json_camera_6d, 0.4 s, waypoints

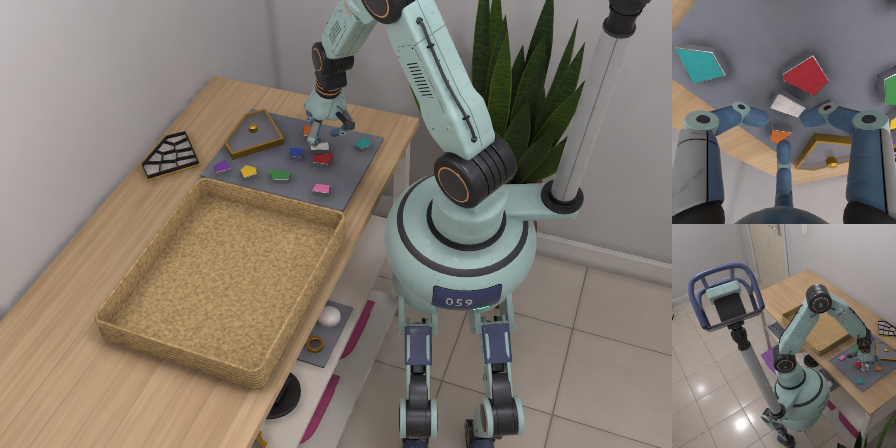R -34 -215 1895, -11 59 80, -99 2 -14, 39, tips 0 -27 133, 24 14 132, -24 14 133. Base. Camera 1241, -4 -71 -71
{"arm": {"position": [-0.034, -0.215, 1.895], "rotation": [0.099, 0.809, -0.579, -0.989, 0.017, -0.145], "gripper": 0.039, "thumb": [0.000, -0.027, 0.133], "index": [0.024, 0.014, 0.132], "middle": [-0.024, 0.014, 0.133]}, "base": [0.000, 0.000, 0.000]}

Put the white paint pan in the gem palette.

{"arm": {"position": [-0.034, -0.191, 1.920], "rotation": [0.105, 0.656, -0.747, -0.994, 0.042, -0.103], "gripper": 0.036, "thumb": [0.000, -0.025, 0.132], "index": [0.021, 0.012, 0.132], "middle": [-0.021, 0.012, 0.132]}, "base": [0.000, 0.000, 0.000]}
